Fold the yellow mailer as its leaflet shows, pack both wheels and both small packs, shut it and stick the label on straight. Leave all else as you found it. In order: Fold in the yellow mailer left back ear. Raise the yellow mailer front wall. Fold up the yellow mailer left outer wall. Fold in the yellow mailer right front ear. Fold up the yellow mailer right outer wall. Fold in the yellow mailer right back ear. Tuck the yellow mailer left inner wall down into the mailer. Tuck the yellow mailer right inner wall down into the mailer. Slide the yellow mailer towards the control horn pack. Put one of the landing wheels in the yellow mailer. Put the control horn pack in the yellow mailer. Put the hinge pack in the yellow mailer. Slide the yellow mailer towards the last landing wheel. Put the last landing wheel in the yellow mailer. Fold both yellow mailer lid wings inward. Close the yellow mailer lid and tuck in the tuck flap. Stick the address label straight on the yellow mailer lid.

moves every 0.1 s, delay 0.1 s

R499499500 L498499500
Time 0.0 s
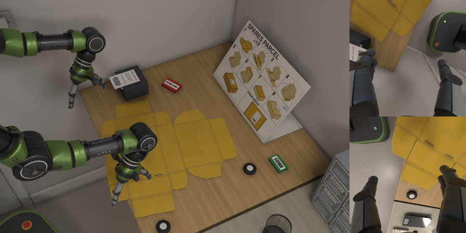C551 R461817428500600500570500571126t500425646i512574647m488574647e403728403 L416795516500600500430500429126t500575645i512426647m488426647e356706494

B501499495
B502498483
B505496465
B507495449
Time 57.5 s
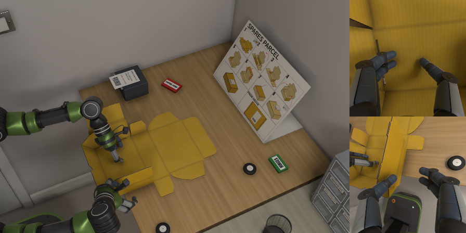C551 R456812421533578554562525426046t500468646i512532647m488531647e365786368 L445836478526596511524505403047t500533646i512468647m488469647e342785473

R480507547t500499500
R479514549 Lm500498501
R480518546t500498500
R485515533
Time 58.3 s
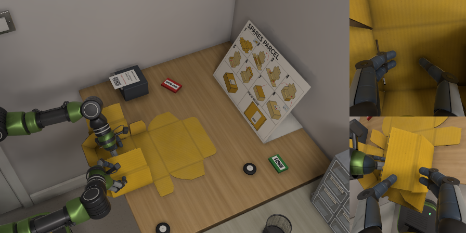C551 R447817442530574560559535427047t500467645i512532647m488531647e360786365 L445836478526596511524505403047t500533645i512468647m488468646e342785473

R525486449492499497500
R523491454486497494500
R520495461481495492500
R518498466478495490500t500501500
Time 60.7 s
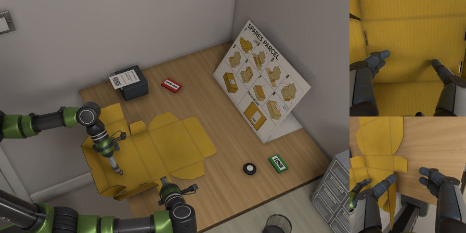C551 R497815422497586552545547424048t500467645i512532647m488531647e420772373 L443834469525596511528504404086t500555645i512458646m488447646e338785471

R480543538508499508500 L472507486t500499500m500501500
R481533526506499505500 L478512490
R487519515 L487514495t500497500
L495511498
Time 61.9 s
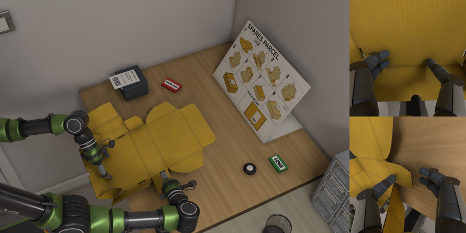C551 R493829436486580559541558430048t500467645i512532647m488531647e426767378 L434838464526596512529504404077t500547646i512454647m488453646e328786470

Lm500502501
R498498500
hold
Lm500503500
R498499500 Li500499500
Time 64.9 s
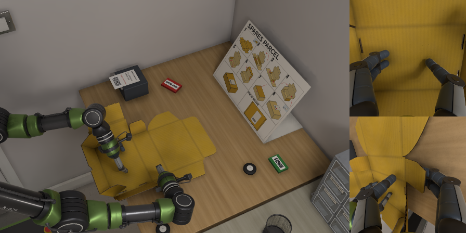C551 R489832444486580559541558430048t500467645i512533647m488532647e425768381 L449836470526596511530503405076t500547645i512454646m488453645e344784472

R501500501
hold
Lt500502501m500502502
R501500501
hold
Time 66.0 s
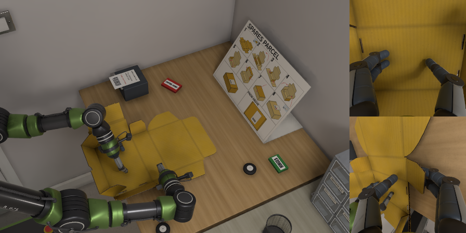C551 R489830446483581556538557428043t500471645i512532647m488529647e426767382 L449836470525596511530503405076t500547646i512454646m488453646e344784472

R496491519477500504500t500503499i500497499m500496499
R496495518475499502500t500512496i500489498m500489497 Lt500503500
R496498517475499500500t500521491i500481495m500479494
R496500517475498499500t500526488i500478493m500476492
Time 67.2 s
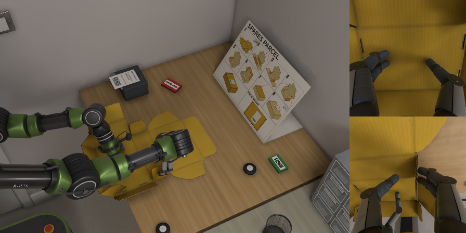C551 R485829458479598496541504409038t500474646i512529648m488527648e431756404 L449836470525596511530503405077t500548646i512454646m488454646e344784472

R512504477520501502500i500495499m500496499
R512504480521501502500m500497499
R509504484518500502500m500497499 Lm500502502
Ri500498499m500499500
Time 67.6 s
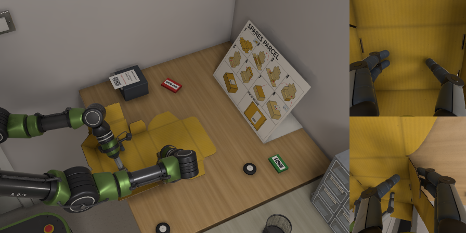C551 R488830451477596516540524411032t500475645i512525647m488524647e431759395 L449836470525596511530503405076t500547646i512454646m488454647e344784472

hold
Rm500501500
R501500500
Lt500503500
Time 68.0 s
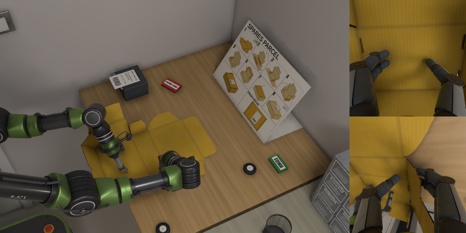C551 R489830450477594523540531414032t500475645i512524647m488524647e432759392 L449836470525596511530503405076t500547646i512454646m488454647e344784472

hold
hold
R500501500
R500502500
hold
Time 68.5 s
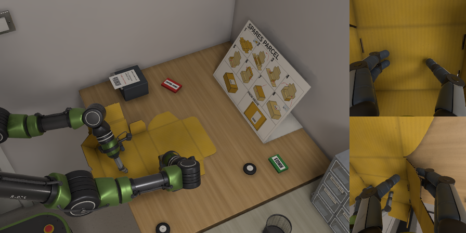C551 R490830450477594523540531414032t500475645i512524647m488524646e432759392 L449836470525596512530504405076t500547645i512454646m488454647e344784472

Lm500501502
hold
hold
R500500502497500500500t500504500i500495500m500495500
R500499504494500500500
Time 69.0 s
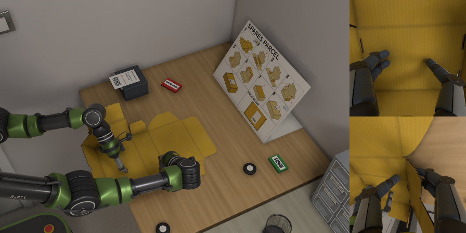C551 R489830449477594523540531414032t500475645i512524647m488524646e432759392 L449836470525596512530504405076t500547645i512454646m488454647e344784472

R499499505491500500500t500504500i500495500
R499499505490500499500t500504500i500495500m500495500
R499500505490500499500t500504500i500495500m500495500 Lm500501501
R499500505490499499500t500504500i500495500m500495500
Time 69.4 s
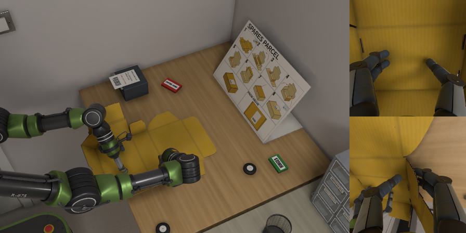C551 R489830450477596516540524411022t500480645i512518647m488519647e432758394 L449836470525596512530504405076t500547645i512454646m488454647e344784472

R499500505490499500500t500504500i500495500m500495500
R499500505490499500500t500504500i500495500m500495500
R499499505490499500500t500504500i500494500m500495500
R498500505490500499500t500504500i500497500m500494500 Lm500501502
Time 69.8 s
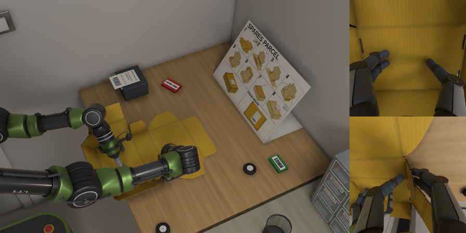C551 R489830451477597505541514410012t500484645i512513647m488514647e433756398 L449836470525596511530503405076t500547645i512454646m488454646e344784472

R499500505490500499500t500504500i500500499m500494499
R498499504490500499500t500504500m500494499
R493495501492500500500t500504500m500500499 Lt500504501
R487490497494500500500t500505500i500501500m500501500
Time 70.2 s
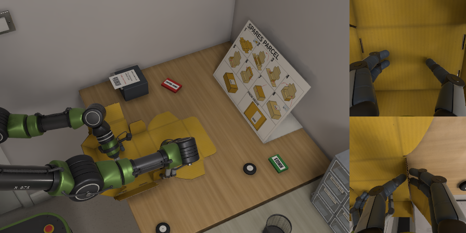C551 R488829453478597493541503409003t500490645i512511646m488509647e434753402 L449836470525596511530503405076t500547645i512454646m488454646e344784472

R482489495498500495500t500505500
R481491493502501489500t500509495i500492497m500490496
R482493493506501483500t500518488i500484493m500480491
R483495492508501480500t500525482i500477489m500473486
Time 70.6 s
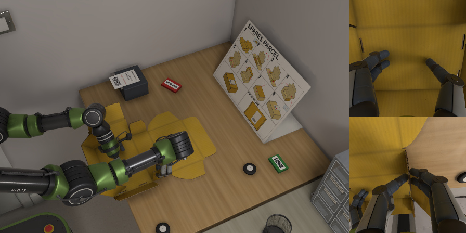C551 R484826452483598490541498409000t500494645i512511646m488511647e426762400 L449836470525596511530503405076t500548646i512454646m488454646e344784472

R483496493509501478500t500524484i500480490
R483497493510501477500
R482499494510501477500
R482500494510501477500 Lt500503500
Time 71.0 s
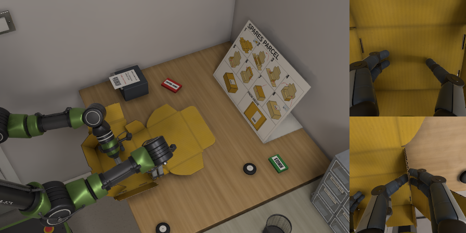C551 R480825449506600500539498408000t500495643i512509645m488509647e409775391 L449836470525596511530503405076t500547646i512454646m488454646e344784472

R482502494510501477500
R483503493510501477500
R483505493510501477500 Lm500500502
R483507494510501477500
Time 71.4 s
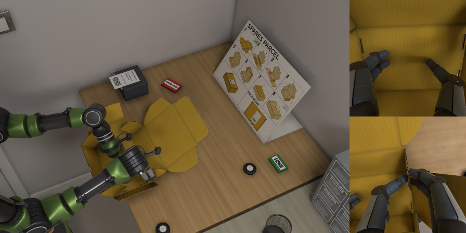C551 R475825448531594511538498407000t500495643i512509645m488509647e391783382 L449836470525596511530503405077t500547645i512454646m488454646e344784472

R483508494510501477500
R483510494510502477500
R483513493509502481500
R482516493507502487500
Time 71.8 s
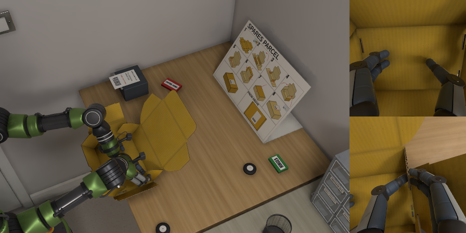C551 R471827446554582520536499407000t500495643i512508645m488509647e375786372 L449836470525596511530504405076t500547645i512454646m488454646e344784472

R486514494505502493500
Rt500523485m500474485
R495507498
hold
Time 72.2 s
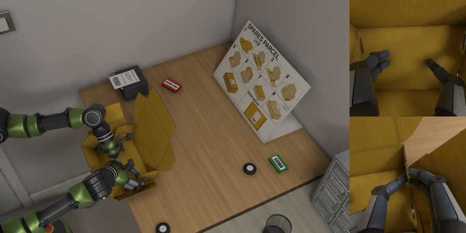C551 R467830445565572524534501406000t500495643i512508644m488509647e366786366 L449836470525596511530504405076t500547645i512454646m488454646e344784472

Lt500503501
hold
R496506499499500501500i500482492m500473485
R495507499500501500500 Lm500500502
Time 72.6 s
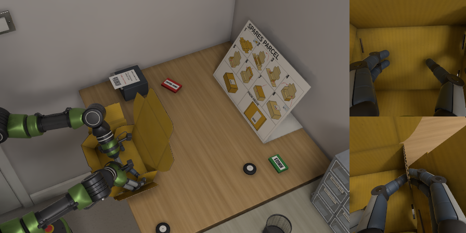C551 R467830444566572524533501406000t500495643i512508644m488509647e366786366 L449836470525596511529503404076t500547646i512454646m488454646e344784472

R493509499500502498500
R492510499500502498500
R493509499500502498500
hold
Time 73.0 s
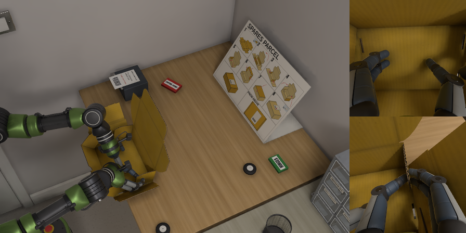C551 R466831444568569523532500405000t500495643i512508644m488509647e364786365 L449836470525596511529503404076t500547646i512454646m488454647e344784472

R496506499
Lt500504500
Ri500483492m500473483
hold
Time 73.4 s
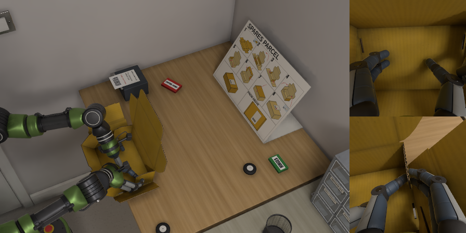C551 R466831444570568523531500405000t500495643i512508644m488509647e364786364 L449836470525596511529504405076t500547645i512454646m488454647e344784472

hold
R496507499
R495509499
R494510498
R494511498
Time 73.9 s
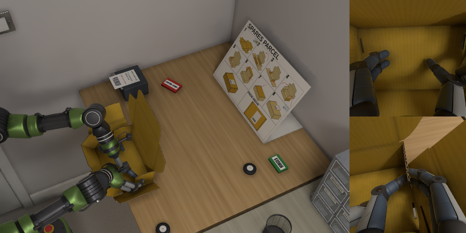C551 R465832444570568523531500405000t500495643i512508644m488509647e363786364 L449836470525596512530504405076t500547645i512454646m488454647e344784472

hold
Rt500523486m500472483
R496507499
Lm500499502
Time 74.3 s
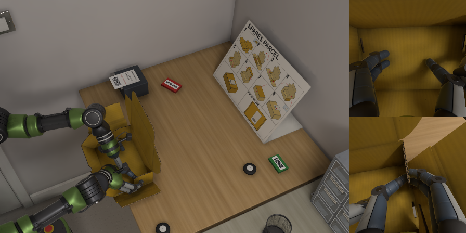C551 R465833444570568523531500405000t500495643i512508644m488509647e363786363 L449836470526596512529504405076t500548645i512454646m488454647e344784472

hold
hold
R496507499
R496508499
Lt500503501
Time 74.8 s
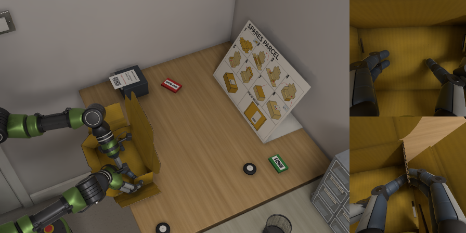C551 R465833444570568523531500405000t500495644i512508644m488509647e363786363 L449836470526596512529504405076t500548645i512454646m488454647e344784472

R495509499
Rt500522486i500484493m500471482
hold
hold
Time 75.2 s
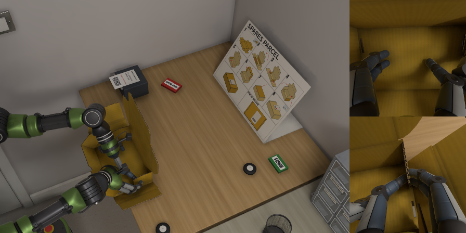C551 R464834444570568523531500405000t500495643i512508644m488509647e363786363 L449836470526596511529503404076t500547646i512454646m488454647e344784472

R497506500 Lm500499501
hold
hold
L495493500t500494500i500509500m500508501
L491471500501500500500t500489499i500512500m500512500
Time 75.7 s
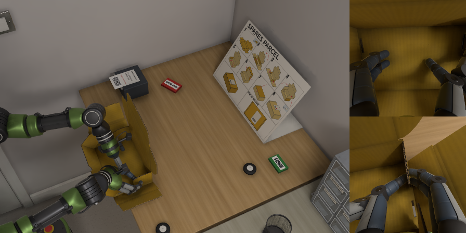C551 R464834444570568523531500405000t500495643i512508644m488509647e363786363 L449836470526596511529503404076t500547646i512454646m488454646e344784472

L481452506502501498500i500512500m500512500
L471440513503502494500t500489499i500512500m500512499
L458445519504501490500t500488500i500512500m500512500
Rt500522487m500471481 L449455522504499487500t500492500i500502500m500507500
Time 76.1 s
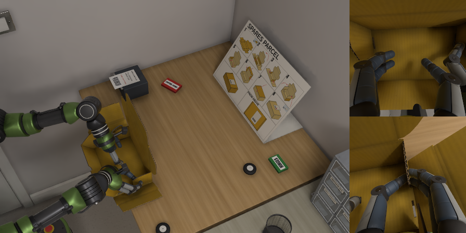C551 R464834444569568523531500405000t500495643i512508644m488509647e362786363 L445825471528595512529504404053t500536645i512467647m488466647e339785471

L445470520503493484500t500488498i500509498m500509498
L443483517501489482500t500498500i500503500m500503500
L444494513499485481500t500494499i500506499m500505499
L446500511498483481500t500484495i500513497m500513497
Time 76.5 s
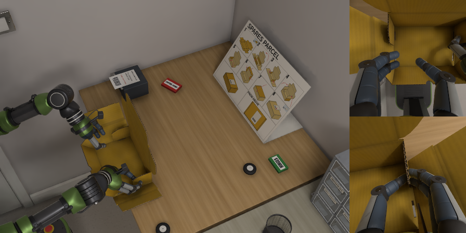C551 R464834444570568523531500405000t500495643i512508644m488509647e362786363 L429813478542589517533502406032t500525644i512476646m488476646e318786468

L453508511498483481500t500496500i500503500m500502500
L463516512498484483500t500505502i500497501m500497501
L483524513499488487500i500493502m500493502
L502530513
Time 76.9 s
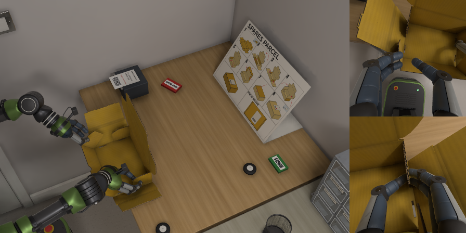C551 R464834444570568523531500405000t500495643i512508644m488508647e362786363 L413815482557579524550490414025t500521645i512479646m488479646e289779459

L515530512
Ri500485494m500470481 L518527510
L513518506
hold
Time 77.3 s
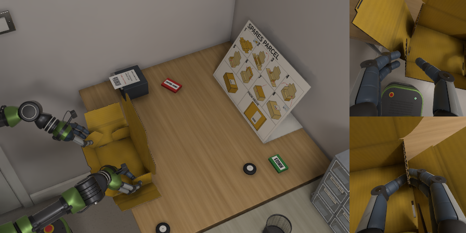C551 R464834444570568523531500405000t500495643i512508644m488508647e362786363 L416824486559576526553487416031t500525645i512477646m488477646e292780459

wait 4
Rt500521488m500470480
L499499499
hold
hold
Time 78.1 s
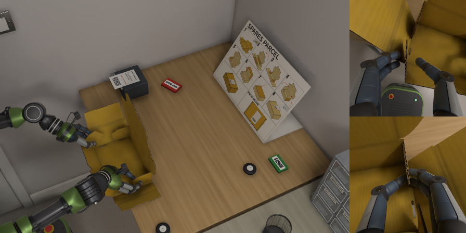C551 R464834444570568523531500405000t500495643i512508644m488508647e362786363 L417826486559576526553487416031t500525645i512476646m488477646e294780459

hold
L500500499501502500500t500496500i500504500m500503500
L500500499503503500500t500495500m500504500
L500500498504504500500t500495500i500505500m500504500
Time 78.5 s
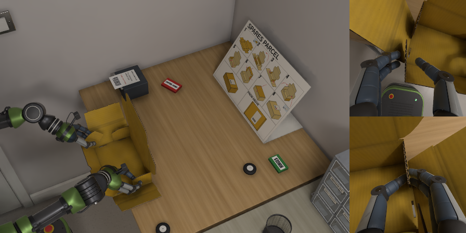C551 R464834444570568523531500405000t500495643i512508644m488508646e362786363 L417826486559576526552488416026t500522645i512479646m488479646e293780459

L501500498504504500500t500495500i500505500m500504500
L501500498504504499500t500495500i500504500m500504500
Rm500469479 L501500498504504499500t500495500i500505500m500504500
L500500498505505499500t500495500i500505500m500504500
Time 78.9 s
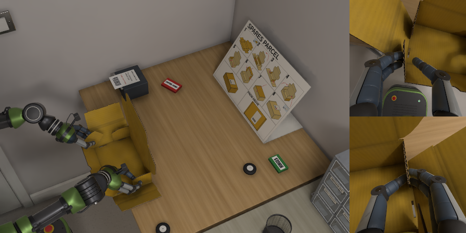C551 R464834444570568523531500405000t500495643i512508644m488508646e362786363 L418826486561575527549491413017t500517645i512483646m488482646e293780459

L500500498505505500500t500495500i500505500m500504500
L500500498505505500500t500495500i500505500m500504500
L501500498504504500500t500495500i500505500m500504500
L501500498504504500500t500495500i500505500m500504500
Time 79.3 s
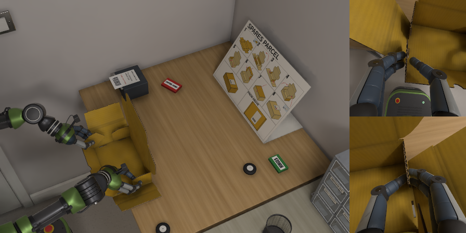C551 R464834444570568523531500405000t500494643i512508644m488508646e362786363 L418826485562573528544496410007t500511645i512488647m488487646e293780460

L502500498504505501500t500495500i500505500m500504500
L506500500501505506500t500496500i500503500m500504500
L510500502498505512500t500500499i500500499m500505500
L514501505495504517500t500489494i500510495m500508496
